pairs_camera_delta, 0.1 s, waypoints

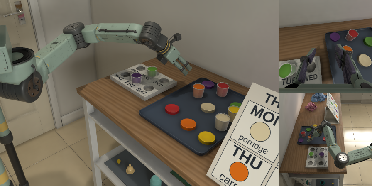R 179 -114 1132, 57 41 71, 54 46 -70, 60. Base. Camera 629, 0 -84 -54

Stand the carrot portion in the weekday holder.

position x=+42 y=+19 z=-31 rotation rx=-0.1 ry=+1.0 rz=+0.4 | base forward=+1 left=+0 turn_left=+0.0
